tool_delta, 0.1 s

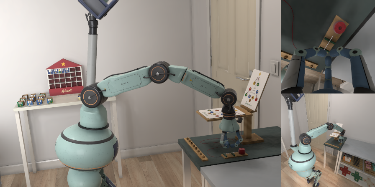R 386 664 1507, 0 100 0, 17 0 -99, 10, tips 0 -13 133, 11 7 133, -11 7 133. Base. Camera 1517, -2 24 97, 100 7 0

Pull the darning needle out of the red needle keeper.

R517498518500500500501t500500500i500500500m500500500 B500500500
